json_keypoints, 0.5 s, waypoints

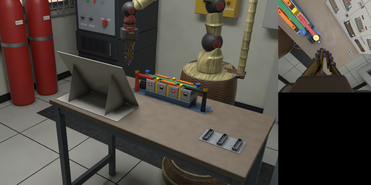R 419 -383 186, 0 -2 -100, 74 -67 1, 8. Base. Camera 1799 413 713, -80 -42 -42, -47 88 2
{"arm": {"points": [418.9, -380.5, 306.1, 408.9, -373.3, 185.9, 429.6, -391.9, 186.3]}, "base": [0.0, 0.0, 0.000]}

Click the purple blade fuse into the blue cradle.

{"arm": {"points": [381.4, -310.7, 266.1, 371.5, -310.9, 146.1, 391.4, -313.2, 146.1]}, "base": [-0.2, 0.4, 0.001]}
